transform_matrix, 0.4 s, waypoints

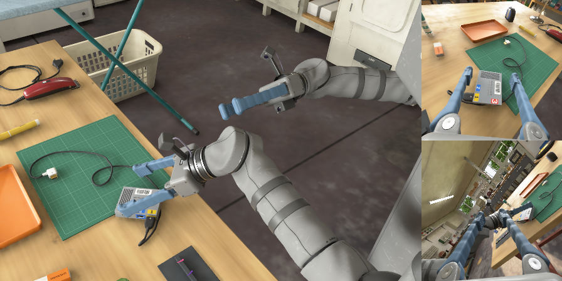R 380 -194 197, 80 59 9, 48 -55 -69, 34. L 585 -103 55, 83 -13 -55, -15 -99 2, 94. Camera 446 449 676, -2 -75 -66, -100 2 2
right matrix: 0.354 0.477 0.804 0.380 -0.596 -0.548 0.587 -0.194 0.721 -0.687 0.090 0.197; gripper: 0.034
left matrix: 0.543 -0.146 0.827 0.585 -0.063 -0.989 -0.134 -0.103 0.838 0.020 -0.546 0.055; gripper: 0.094

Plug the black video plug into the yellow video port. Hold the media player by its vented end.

left matrix: 0.542 -0.144 0.828 0.557 -0.063 -0.989 -0.130 -0.097 0.838 0.018 -0.546 0.101
